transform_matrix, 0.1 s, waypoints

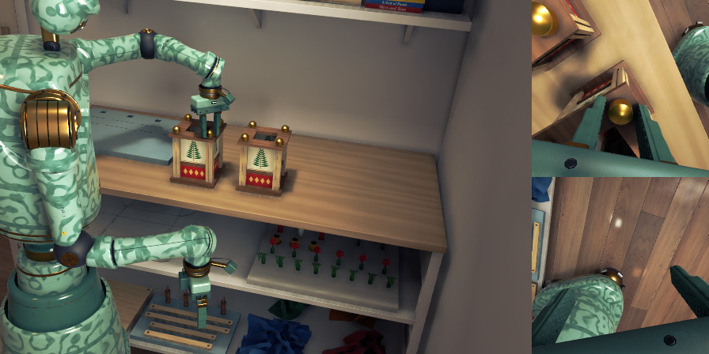R 371 -297 680, 0 0 -100, 0 -100 0, 110. L 496 160 973, 1 -1 -100, -96 -29 0, 35. Base. Camera 180 -1328 1625, 29 84 -47, 95 -29 6
right matrix: 1.000 0.000 0.000 0.371 0.000 -1.000 0.000 -0.297 0.000 0.000 -1.000 0.680; gripper: 0.110
left matrix: 0.290 -0.957 0.006 0.496 -0.957 -0.290 -0.005 0.160 0.007 -0.005 -1.000 0.973; gripper: 0.035
base: 0.000 0.000 0.000

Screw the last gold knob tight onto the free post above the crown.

right matrix: 1.000 0.000 0.000 0.370 0.000 -1.000 0.000 -0.297 0.000 0.000 -1.000 0.681
left matrix: 0.693 -0.721 0.000 0.496 -0.721 -0.693 -0.006 0.160 0.005 0.004 -1.000 0.973
